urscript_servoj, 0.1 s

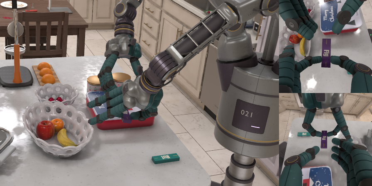R joints 64 12 16 126 54 30 -55, 534 -487 236, 57 30 -76, 63 -75 18, 49, tips 0 -40 232, 37 37 235, 0 37 235, -37 37 235. L joints -38 71 -10 66 32 57 -37, 613 -431 168, -29 -47 -83, -64 74 -20, 28, tips 0 31 207, 37 -136 228, 0 -25 210, -37 -134 229. Torso joints 257. Camera 2016 159 994, -84 -32 -43, -40 91 10
servoj([1.1202, 0.2177, 0.2739, 2.2036, 0.9394, 0.5151, -0.9554]) # right
rq_move(193) # right
set_thumb([0.000, -0.040, 0.232]) # right
set_index([0.037, 0.037, 0.235]) # right
set_middle([0.000, 0.037, 0.235]) # right
set_ring([-0.037, 0.037, 0.235]) # right
servoj([-0.6584, 1.2419, -0.1819, 1.1503, 0.5636, 0.9969, -0.6524]) # left
rq_move(220) # left
set_thumb([0.000, 0.031, 0.207]) # left
set_index([0.037, -0.136, 0.228]) # left
set_middle([0.000, -0.025, 0.210]) # left
set_ring([-0.037, -0.134, 0.229]) # left
set_torso([0.257])

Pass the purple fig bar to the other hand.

servoj([1.1219, 0.2196, 0.2764, 2.2067, 0.9486, 0.5089, -0.9641]) # right
rq_move(192) # right
set_index([0.037, 0.038, 0.235]) # right
set_middle([0.000, 0.038, 0.235]) # right
set_ring([-0.037, 0.038, 0.235]) # right
servoj([-0.6489, 1.2367, -0.1728, 1.1539, 0.5752, 0.9790, -0.6581]) # left
rq_move(239) # left
set_thumb([0.000, 0.022, 0.203]) # left
set_index([0.037, -0.142, 0.224]) # left
set_middle([0.000, -0.011, 0.204]) # left
set_ring([-0.037, -0.142, 0.224]) # left
